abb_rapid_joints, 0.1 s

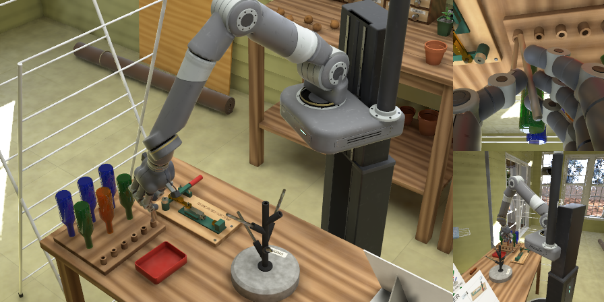R joints -13 45 -8 108 -44 34 13, 601 -41 177, 10 -37 -93, 96 29 -1, 4, tips 0 -13 175, 30 4 176, 0 14 179, -30 6 176. Torso joints 870. Base. Camera 925 1433 1388, -30 -76 -58, -92 38 -3
MoveAbsJ [-13.3,45.0,-8.1,107.8,-43.7,33.9,12.9], vmax, fine, tool0;
g_MoveTo 4.1;
Set_thumb [0.0,-13.1,175.0];
Set_index [30.3,3.7,176.1];
Set_middle [0.0,14.2,178.8];
Set_ring [-30.3,6.3,176.2];
Set_torso [869.6];
Set_base [0.0,0.0,0.0];

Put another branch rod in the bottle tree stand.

MoveAbsJ [-16.2,42.8,-8.0,110.6,-47.2,35.8,8.5], vmax, fine, tool0;
g_MoveTo 0.0;
Set_thumb [0.0,-6.5,172.2];
Set_index [30.3,3.5,176.1];
Set_middle [0.0,5.4,175.5];
Set_ring [-30.3,6.9,176.0];
Set_base [0.1,0.0,0.0];
